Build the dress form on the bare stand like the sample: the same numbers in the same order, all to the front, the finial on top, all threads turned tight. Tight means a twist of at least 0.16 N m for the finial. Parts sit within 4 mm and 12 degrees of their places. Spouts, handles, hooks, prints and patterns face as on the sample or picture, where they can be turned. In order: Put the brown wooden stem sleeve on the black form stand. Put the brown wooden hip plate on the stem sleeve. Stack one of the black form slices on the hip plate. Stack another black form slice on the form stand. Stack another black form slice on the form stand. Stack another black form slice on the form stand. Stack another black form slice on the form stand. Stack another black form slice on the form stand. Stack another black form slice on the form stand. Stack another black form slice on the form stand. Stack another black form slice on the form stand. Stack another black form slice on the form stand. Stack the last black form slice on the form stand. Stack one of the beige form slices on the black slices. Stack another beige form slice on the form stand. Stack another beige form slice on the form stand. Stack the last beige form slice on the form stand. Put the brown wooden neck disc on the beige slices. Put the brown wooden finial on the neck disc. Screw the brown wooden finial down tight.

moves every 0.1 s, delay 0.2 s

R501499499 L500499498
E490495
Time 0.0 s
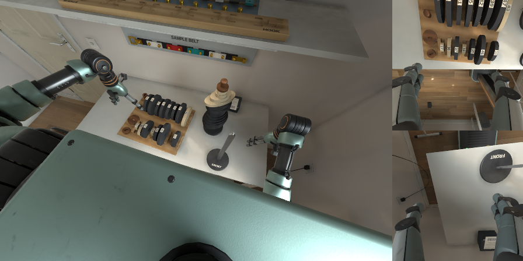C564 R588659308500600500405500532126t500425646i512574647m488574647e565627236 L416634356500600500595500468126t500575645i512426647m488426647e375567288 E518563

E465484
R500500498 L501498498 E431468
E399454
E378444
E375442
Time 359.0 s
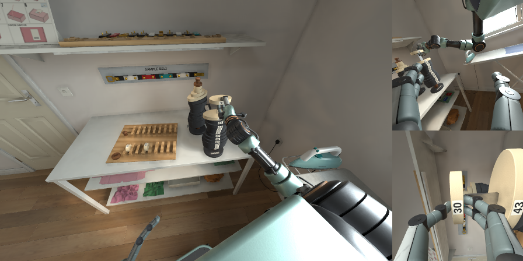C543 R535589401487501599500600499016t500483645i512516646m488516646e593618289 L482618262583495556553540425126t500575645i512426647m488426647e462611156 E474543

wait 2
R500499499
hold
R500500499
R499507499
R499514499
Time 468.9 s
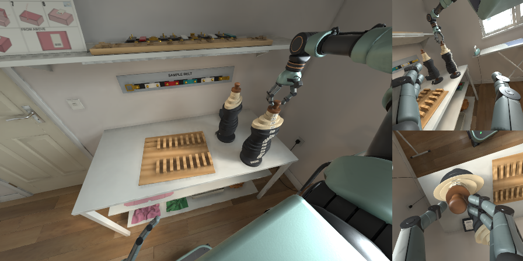C543 R599581389500600501400500491040t500471645i512528646m488528647e605516310 L482618262583495556553540425126t500575645i512426647m488426647e462611156 E474543

R499499499500468500500
R499498499500489500500
hold
hold
R499499498500501500500t500503501i500497501m500495500
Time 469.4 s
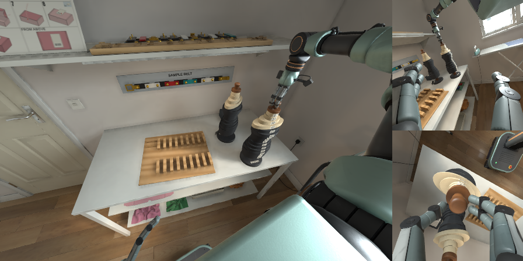C543 R599581389500600500427500431040t500471645i512528646m488528647e604515310 L482618262583495556553540425126t500575645i512426647m488426647e462611156 E474543

R500499498500502500500t500511501i500489501m500489500
R500499498500502500500t500506501i500495501m500496500
R500498499500503500500t500508497i500493498m500493498
R499498499500505500500t500517493i500486495m500486495
R499499498500511500500t500526487i500478491m500478491
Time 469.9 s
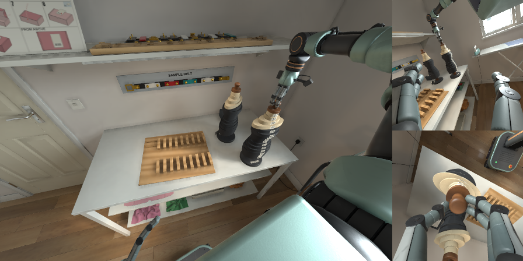C543 R599581389500600500426500433028t500477646i512523648m488522647e604515310 L482618262583495556553540425126t500575645i512426647m488426647e462611156 E474543

R499498498501528500500t500527487i500477491m500478491
R500498498501546500500t500527487i500477491m500478492
R500498498500555500500t500527487m500479492
R499498498500557500500
R499498498500557500500
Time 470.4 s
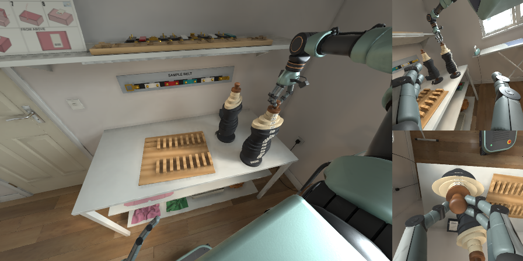C543 R599581389500600501403500476024t500479644i512521646m488519646e604516310 L482618262583495556553540425126t500575645i512426647m488426647e462611156 E474543

R499498497501556500500
R498498497501557500500
R498498498500556501500
R498498498500558501500
R497498498500557500500
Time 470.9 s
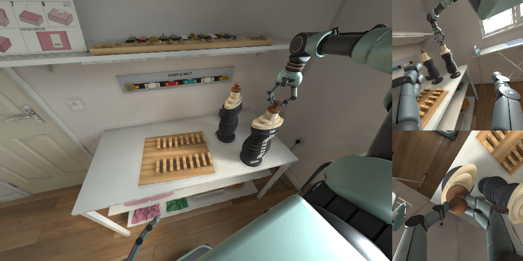C543 R599581389501600501429500571024t500479644i512521646m488519646e605516309 L482618262583495556553540425126t500575645i512426647m488426647e462611156 E474543

R497498498500557500500
R497498498500557500500
R497498499501557500500
R497498499501556500500
R497498500501557501500
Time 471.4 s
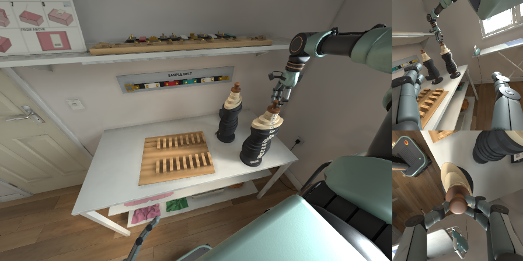C543 R599581389501600500525500597024t500479644i512521646m488519646e604516309 L482618262583495556553540425126t500575645i512426647m488426647e461611156 E474543

R497498500500558501500
R497498500500556500500
R497498501501556500500
R498498501501556500500
R498498501501556500500
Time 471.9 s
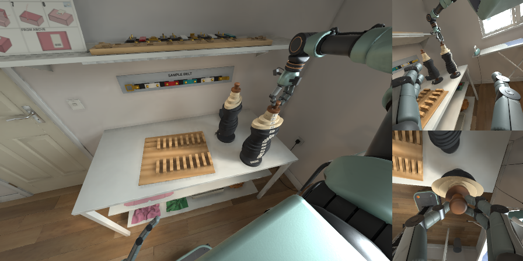C543 R599582389500600500596500528024t500479644i512521646m488519646e604516310 L482618262583495556553540425126t500575645i512426647m488426647e461611156 E474543

R498498501500557500500
R499498501501558500500
R499498501501557500500
R499498501501554500500
R499498500501534500500
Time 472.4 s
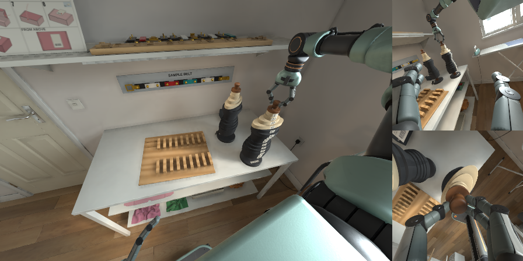C543 R599582389501600500574500433024t500479644i512521646m488519646e604515310 L482618262583495556553540425126t500575645i512426647m488426647e462611156 E474543

hold
R499497500500502500500
hold
hold
R499498500501498500500t500520491i500482493m500484494
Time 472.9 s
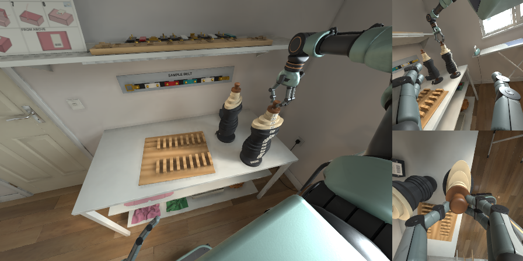C543 R599582389500600500541500409024t500479644i512521646m488519646e604515310 L482618262583495556553540425126t500575645i512426647m488426647e462611156 E474543

R499498500501497500500t500507498i500494499m500494499
R499497500501497500500t500499500i500501500m500501500
R499498500500493500500t500498500i500502500m500502500
R499498499500476500500t500497500i500503500m500503500
R500499499500458500500t500496500i500503500m500503500
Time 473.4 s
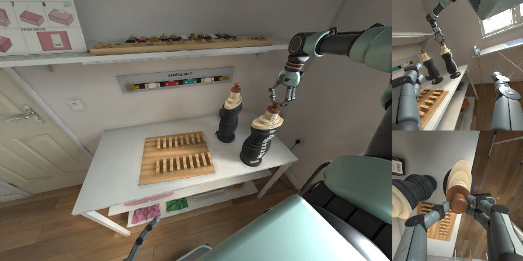C543 R599581389500600500543500410026t500478645i512523647m488520647e604515310 L482618262583495556553540425126t500575645i512426647m488426647e462611156 E474543

R500499499500449500500t500495500i500503499m500506499
R499499498500447500500m500506500
R499498498500448500500t500497501
R499498497500448500500i500501500m500501500
R499499497500447499500
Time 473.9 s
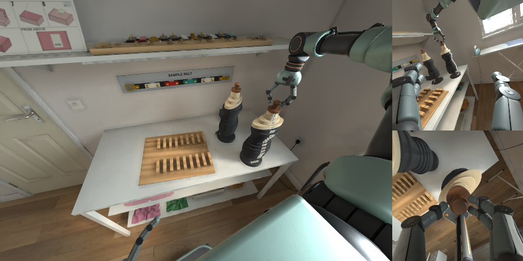C543 R599581389500600500595500469038t500473645i512527646m488527646e604515310 L482618262583495556553540425126t500575645i512426647m488426647e462611156 E474543

R500499497500448499500m500499500
R500499498500448500500
R500499498500447500500
R500499498500447500500
R500498498500448500500
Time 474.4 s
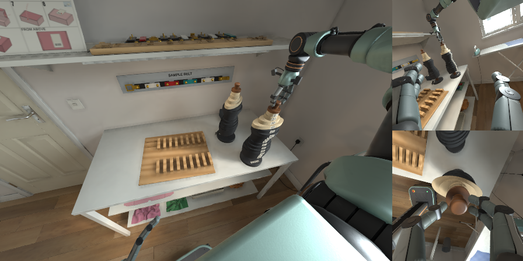C543 R599581389500600500580500560039t500471646i512528646m488528646e605515310 L482618262583495556553540425126t500575645i512426647m488426647e462611156 E474543

R499498498500448500500
R499498499500448500500
R500499499500448500500
R500499499500447499500
R500499499500448499500
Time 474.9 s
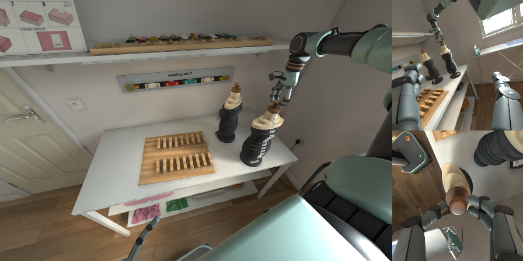C543 R599581389500600501497499600039t500471646i512528646m488528646e605516309 L482618262583495556553540425126t500575645i512426647m488426647e462611156 E474543

R500498499500447500500
R500498499500446500500
R500499499500447500500
R499499499500447499500
R499498499500448499500
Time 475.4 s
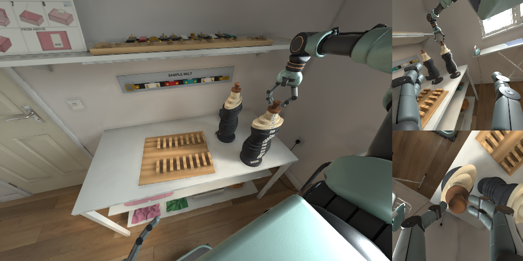C543 R599581389500600501416500554039t500471646i512528646m488528646e605516309 L482618262583495556553540425126t500575645i512426647m488426647e462611156 E474543

R499498499500447499500
R499499499500448500500
R499499499500448500500
R499499499500451500500
R500498499500468499500
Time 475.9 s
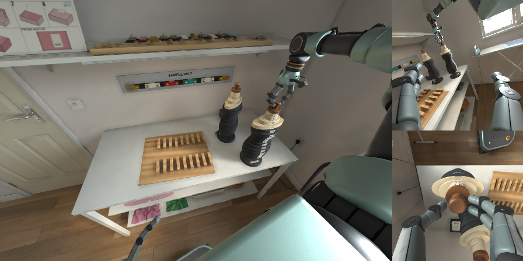C543 R599581389500600501407500463039t500471646i512528646m488528646e605516310 L482618262583495556553540425126t500575645i512426647m488426647e462611156 E474543

hold
R499498498500498500500
hold
hold
R500499499500501500500t500505500i500496500m500496500
R499499499500502500500t500511500i500489500m500489500
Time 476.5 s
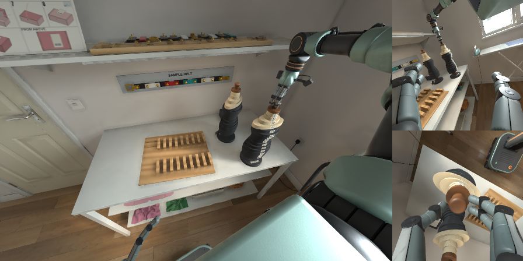C543 R599581389500600500427500431039t500471646i512528646m488528646e604515310 L482618262583495556553540425126t500575645i512426647m488426647e462611156 E474543

Rt500508498i500495499m500495499
R499498498500502500500t500503500i500498500m500498500
R500498498500505500500t500505498i500497499m500498499
R499498498501511500500t500516495i500488497m500489497
R499498498501529500500t500526488i500480493m500481493
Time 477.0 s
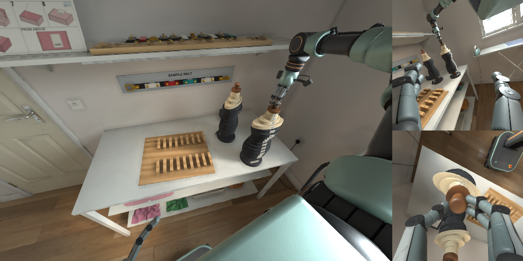C543 R599581389500600500426500433028t500477646i512523646m488522646e604515310 L482618262583495556553540425126t500575645i512426647m488426647e462611156 E474543

R500498498500546500500t500530485i500476491m500478491
R499499497500555500500i500477491m500479492
R499498497500557500500t500528486
R499498497500557500500
R498498497500557500500
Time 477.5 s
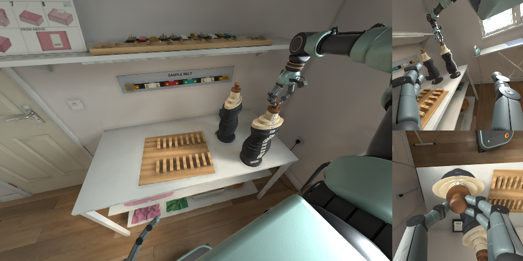C543 R599581389500600500401500486023t500480645i512521646m488519645e604516310 L482618262583495556553540425126t500575645i512426647m488426647e462611155 E474543

R498498497501557500500
R497499497501557501500
R497498498500557501500
R497498498500557500500
R496499499500556500500
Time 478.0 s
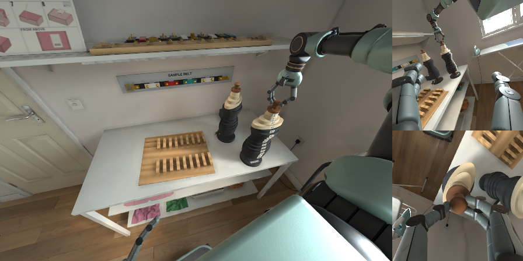C543 R599581389500600501437500578023t500480645i512521646m488519646e605516309 L482618262583495556553540425126t500575645i512426647m488426647e461611155 E474543

R496499499501556500500
R497498499501557501500
R497499500501556501500
R497499500500556500500
R497498501500556500500
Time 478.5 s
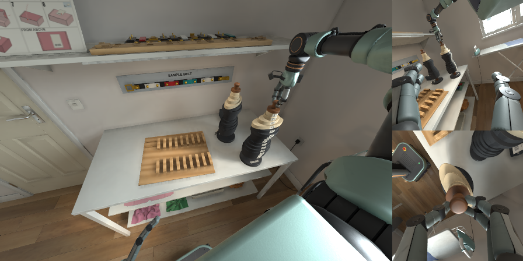C543 R599581389500600501535499594023t500480645i512521646m488519646e605516309 L482618262583495556553540425126t500575645i512426647m488426647e461611156 E474543

R497498501500557500500
R498499501501558500500
R498499501501558500500
R498498501501557501500
R499498501501557501500
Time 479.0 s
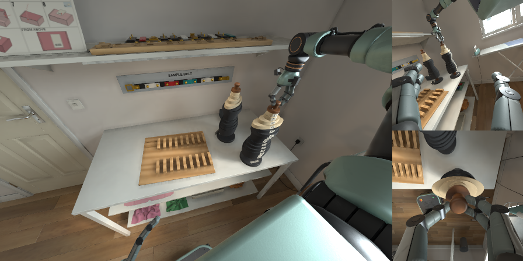C543 R599582389501600500598499519023t500480645i512521646m488519646e604515310 L482618262583495556553540425126t500575645i512426647m488426647e462611156 E474543

R499499501501557500500
R499499501500557500500
R500498501500553500500
R500498500501534500500
hold
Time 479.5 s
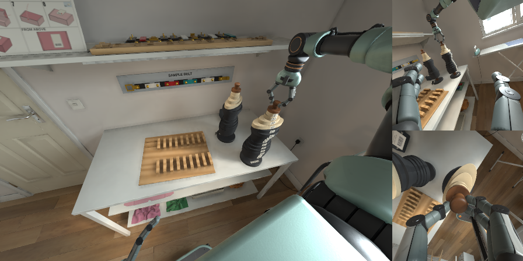C543 R599582389500600500566500425023t500480645i512521646m488519646e604515310 L482618262583495556553540425126t500575645i512426647m488426647e462611156 E474543

hold
R500498500500500500500
hold
hold
R500498500501498500500t500521491i500482494m500484494
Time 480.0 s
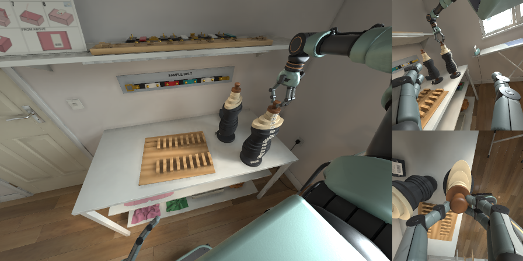C543 R599582389500600500541500409023t500480645i512521646m488519646e604515310 L482618262583495556553540425126t500575645i512426647m488426647e462611156 E474543

R500498499501497500500t500507498i500494499m500494499
R500498499501496500500t500499500i500501500m500501500
R500499500500493500500t500498500i500502500m500502500
R499499500500476500500t500497500i500503500m500503500
R499499499500458499500t500496500i500504500m500504500
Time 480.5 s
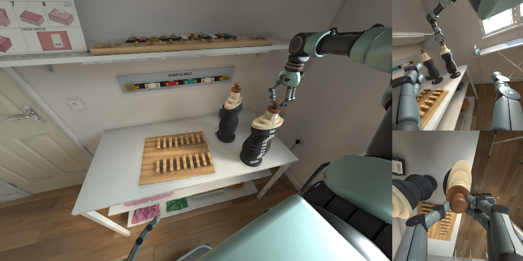C543 R599581389500600500544500410025t500479645i512522647m488520646e604516310 L482618262583495556553540425126t500575645i512426647m488426647e462611156 E474543

R499499498500449499500t500494500i500505500m500506500
R499499498500447500500i500503500m500506500
R499499498500447500500i500501500m500504500
R499498497500448500500m500501500
R499498497500448500500
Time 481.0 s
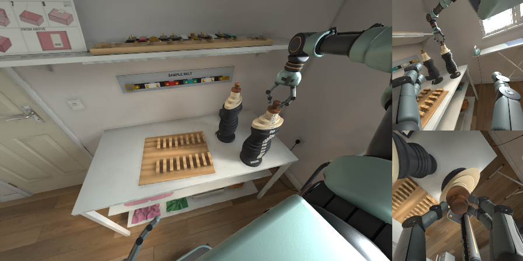C543 R599582389501600500587500451036t500473645i512527647m488526646e604515310 L482618262583495556553540425126t500575645i512426647m488426647e462611156 E474543

R500499498500447500500
R500499498500446500500
R500499498500447500500
R500499498500448500500
R500498498500447499500
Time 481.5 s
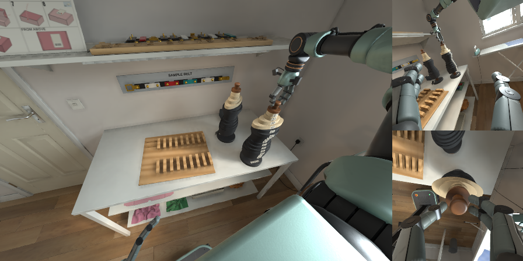C543 R599581389500600500585500552040t500471645i512528647m488528646e605516310 L482618262583495556553540425126t500575645i512426647m488426647e462611156 E474543

R500498498500447499500
R499498498500448500500
R500499499500448500500
R500499499500447500500
R500499499500448500500
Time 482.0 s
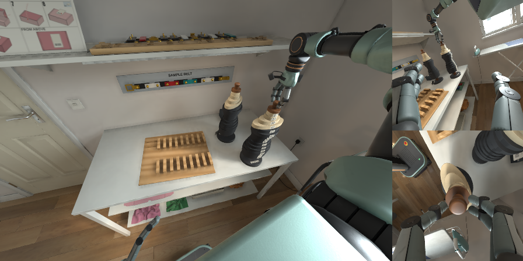C543 R599581389500600500507500600040t500471645i512528647m488528646e605516309 L482618262583495556553540425126t500575645i512426647m488426647e462611156 E474543

R500498499500448499500
R500498499500447499500
R499498499500447499500
R499499499500447500500
R499499499500448500500
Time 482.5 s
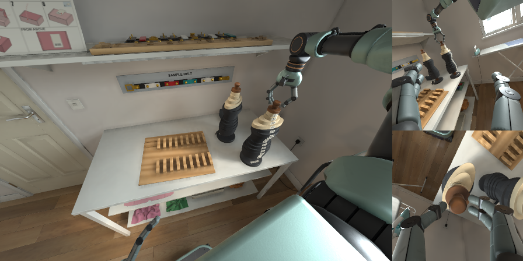C543 R599581389500600501422500563040t500471645i512528647m488528646e605516309 L482618262583495556553540425126t500575645i512426647m488426647e462611156 E474543

R500499499500447500500
R499498499500446499500
R499498499500447499500
R498498499500450499500
R499499499500468500500
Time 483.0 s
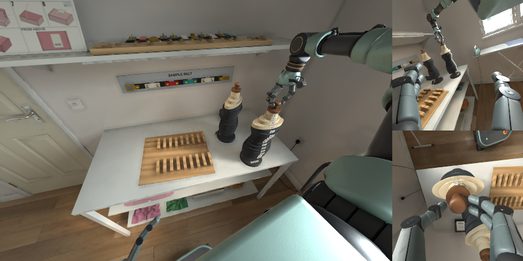C543 R599582389500600501404500472040t500471645i512528647m488528646e605516310 L482618262583495556553540425126t500575645i512426647m488426647e462611156 E474543

R499499499500488500500
hold
hold
R500498498500501500500t500504500i500495500m500496500
R499498498500502500500t500511500i500489500m500489500
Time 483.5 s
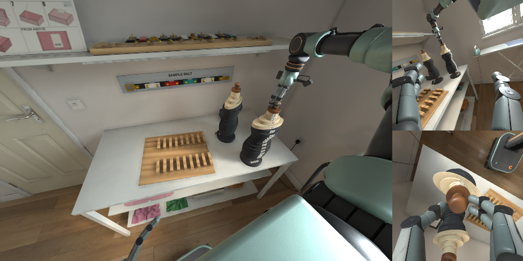C543 R599582390500600500428500431040t500471645i512528647m488528646e604516310 L482618262583495556553540425126t500575645i512426647m488426647e462611156 E474543

R499498498500502500500t500507499i500494499m500495500
R499499498500503500500t500502500i500497500m500498500
R500499499500505500500t500499500i500500499m500495500
R500499499500511500500t500510497i500492498m500493498
R500498498501528500500t500521492i500483494m500485495
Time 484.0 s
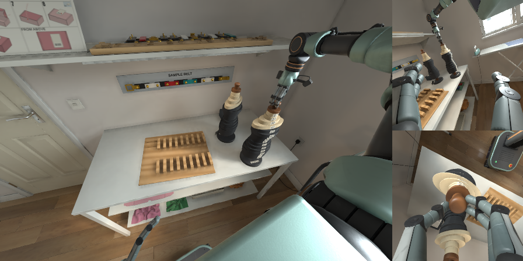C543 R599581389500600500425500433028t500477645i512522647m488522646e604516310 L482618262583495556553540425126t500575645i512426647m488426647e462611156 E474543

R500498498501546500500t500526489i500479493m500481493
R500499498500555500500t500521492i500483495m500485495
R499498497500556500500i500483494
R498498497500557500500
R498499497500557501500
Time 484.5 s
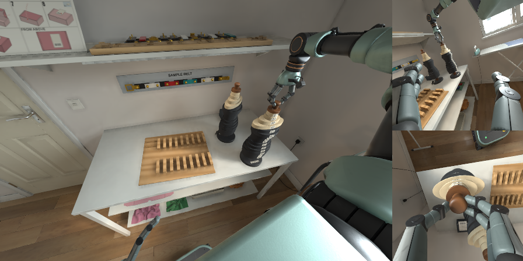C543 R600582389500600500400500496024t500479645i512521646m488519646e604516310 L482618262583495556553540425126t500575645i512426647m488426647e462611156 E474543

R498499497500557501500t500523490i500481493m500484494
R498499497500557500500t500526488i500479492m500482493
R497499498500557500500t500528486i500477491m500479492
R497499498501557500500
R497499498501557500500
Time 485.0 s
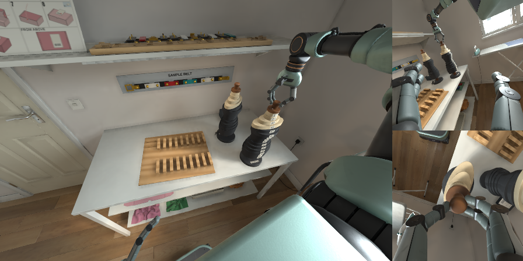C543 R599582389500600500437500578024t500479645i512521646m488519646e604516310 L482618262583495556553540425126t500575645i512426647m488426647e461611156 E474543

R497499498500556501500
R497499499500557501500
R497499500500557500500
R497499500501557500500
R497499500501557500500
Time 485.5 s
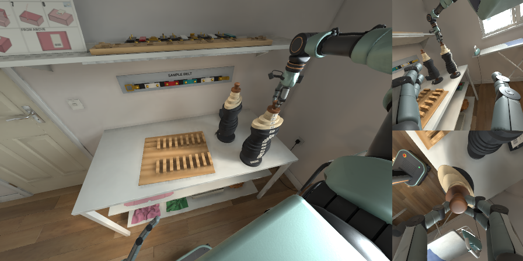C543 R599582389500600500544500590023t500479645i512521646m488519646e605516309 L482618262583495556553540425126t500575645i512426647m488426647e461611156 E474543

R497499501501557501500
R497499501500557501500
R498499501500558500500
R498499501500556500500
R498499501501557500500
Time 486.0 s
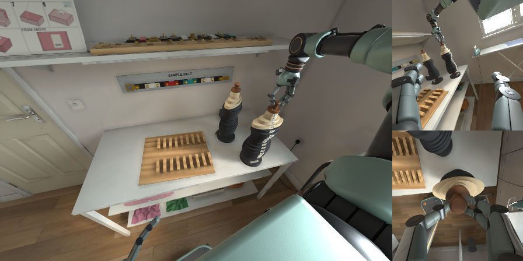C543 R599582389500600500600500509023t500480645i512521646m488519646e605516310 L482618262583495556553540425126t500575645i512426647m488426647e462611156 E474543

R499499501501557500500
R499499501501557500500
R500499501501554501500
R500499501501535501500
hold
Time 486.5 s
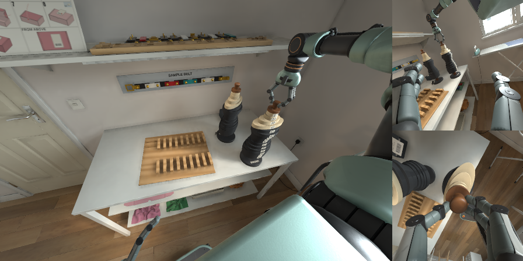C543 R599582389501600500559500420023t500480645i512521646m488519646e604515310 L482618262583495556553540425126t500575645i512426647m488426647e462611156 E474543

R499498500500502500500
hold
Rt500525489i500479492m500481492
Rt500517493i500485495m500487495
R500499500501498500500t500506498i500495499m500495499
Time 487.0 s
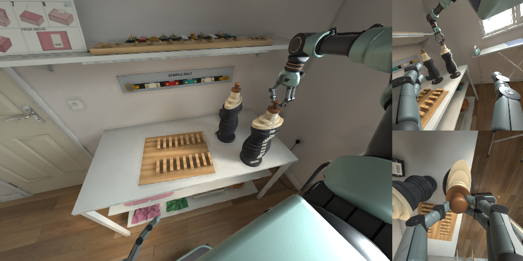C543 R599582389500600500541500409023t500480645i512521646m488519646e604515310 L482618262583495556553540425126t500575645i512426647m488426647e462611156 E474543

R500499500501497500500t500499500i500501500m500501500
R499499500501497500500t500498500i500502500m500502500
R499499500500493500500t500497500i500503500m500503500
R500499499500475500500t500496500i500503500m500503500
R499499499500456499500t500495500i500504500m500506500
R499499498500447499500m500506500
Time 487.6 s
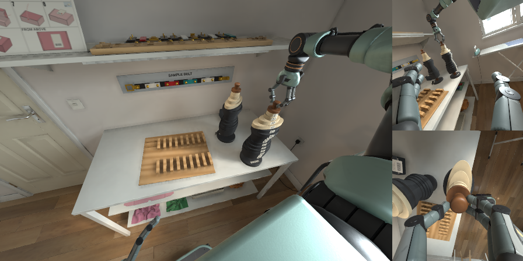C543 R599582390500600500546500411029t500477645i512524647m488522647e604515310 L482618262583495556553540425126t500575645i512426647m488426647e462611156 E474543

R499498497500445500500
R499498497500445500500t500498501m500501500
R499499498500445500500
R500499498500444500500
R500499498500445500500
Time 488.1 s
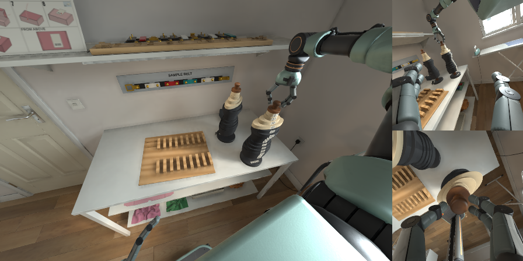C543 R599582389500600500598500481039t500472645i512528647m488529647e605515310 L482618262583495556553540425126t500575645i512426647m488426647e462611156 E474543

R500499498500445500500
R499499498500445499500
R499498498500446499500
R500498498500446500500
R500498498500446500500
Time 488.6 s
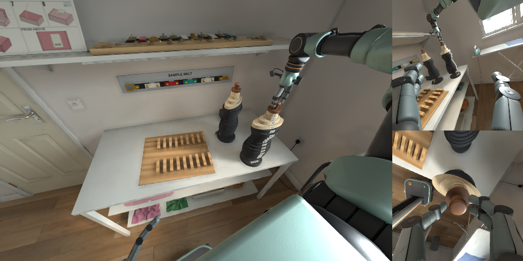C543 R599582389500600500576500565040t500471646i512528647m488528647e605516309 L482618262583495556553540425126t500575645i512426647m488426647e462611156 E474543

R500499498500445500500
R500499499500445500500
R500498499500445500500
R500498499500445499500
R499498499500444499500
